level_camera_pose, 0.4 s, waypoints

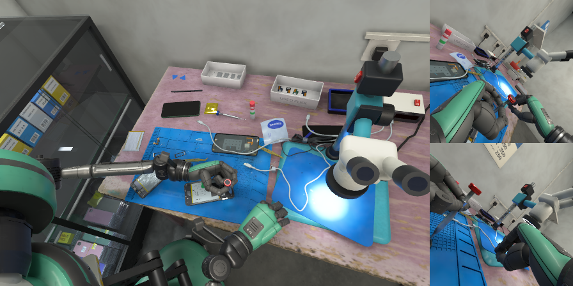R 61 644 171, 49 79 37, 56 -61 56, 0, tips 13 40 123, 21 48 125, 4 50 125, -12 51 122, -28 53 109. L -46 612 221, 65 14 -75, -76 -1 -65, 0, tips 19 -38 106, 19 -54 107, 7 -45 63, -10 -43 56, -22 -41 51. Camera 694, -13 84 52, 99 15 0
R515661293549579537556439556000t500500500i500500500m500500500r500500500l500500500 L489653305565514425424499435000t500500500i500500500m500500500r500500500l500500500

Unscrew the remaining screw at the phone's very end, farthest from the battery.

R515661293549579537555439557000t502504500i500502500l500501500 L489654306581514443442499418000t501485492i503515489m500501501l501500501
